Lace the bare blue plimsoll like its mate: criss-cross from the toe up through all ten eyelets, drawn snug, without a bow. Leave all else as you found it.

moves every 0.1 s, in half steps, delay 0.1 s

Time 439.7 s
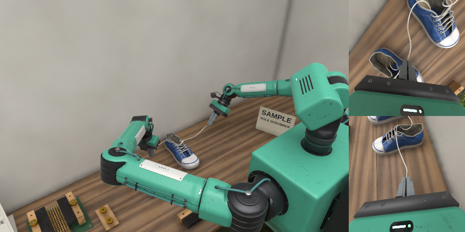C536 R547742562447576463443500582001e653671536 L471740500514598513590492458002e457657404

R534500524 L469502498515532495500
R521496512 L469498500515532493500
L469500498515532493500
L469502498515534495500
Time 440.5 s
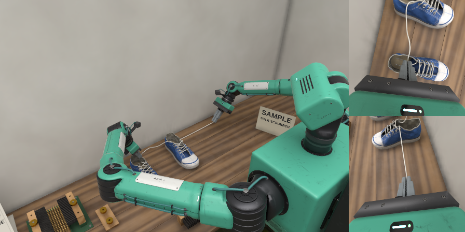C536 R553742567447577463443500582001e655671536 L455741499532592523560499420002e455668396

L460508474
L480502482
L496498493
hold
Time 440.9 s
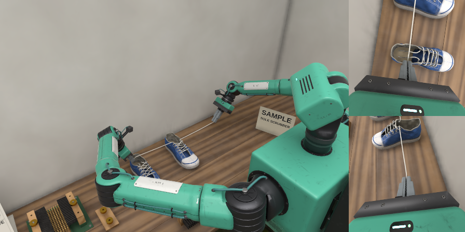C536 R553742566447577463443500582001e655671536 L448743495534591523557500418002e454670394

hold
hold
L500498498
R502498500 L499498496
R507498503 L497498495
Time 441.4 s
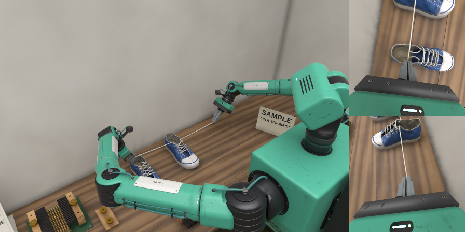C536 R553742567447577463443500582001e655671536 L448743495533591523557500418002e454670394

R511498504 L492498491
R511498504 L490498492
R511498504 L490498492
R511498506 L490498490
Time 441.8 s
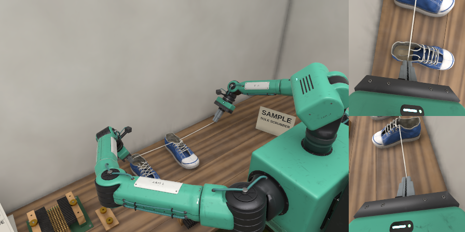C536 R554742568447577463443500582001e656671536 L447743494534591523557500418002e454670393

R511498506 L490498490
R513498505 L490498490
R514498507 L490498490
R514498507 L489496488
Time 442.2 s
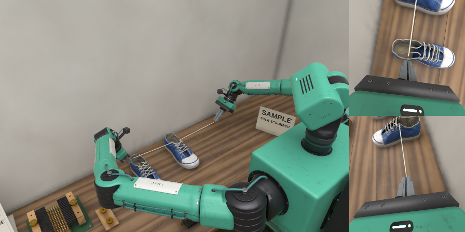C536 R556742569447576463443500582001e657671536 L445743493534591523557500418002e454670392

R516498509 L487496488
R516498509 L487498488
R516498509 L487498486
R500498498500500500500 L504498499500500500500
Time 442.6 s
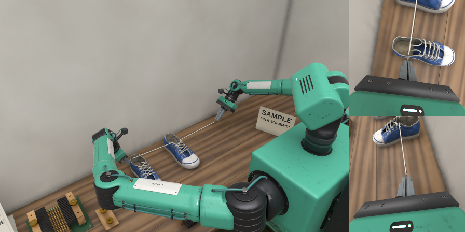C536 R558742570447576462443500582001e658671536 L443743491534591524556500417002e454670391

hold
hold
hold
hold
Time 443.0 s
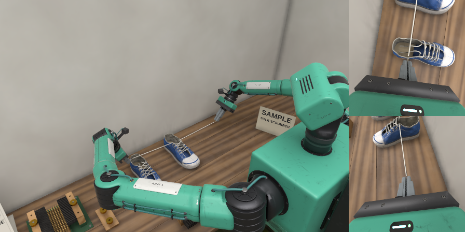C536 R557742569446575462442500582001e657672536 L444743492534591524556500417002e454671392

hold
R502498500505500495500 L504498497496498503500
R495500495 L510498500
R492498491504502497500 L513496503
R494500489 L511496506
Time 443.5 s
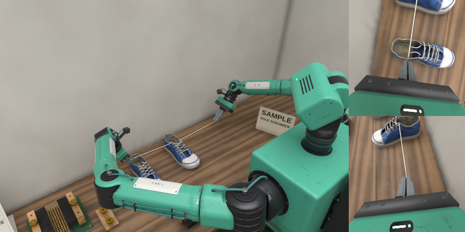C536 R555742568448577463443500582001e657671536 L445743492533592523557500418002e454670392

R498506480502508498500
R503516467502518498500 L504498499
R506524452502526500500 L504498497
R511530443502530500500
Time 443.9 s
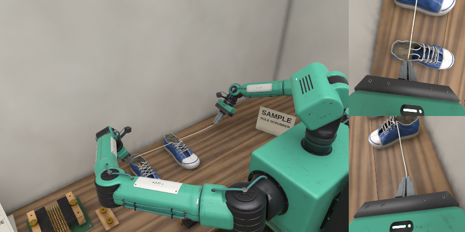C536 R555745563446578470451500587001e660670536 L446743493533592523557500418002e454670393

R510532439502532500500
R506532440500532500500
R501536438500530500500e504478501
R500536439500530500500
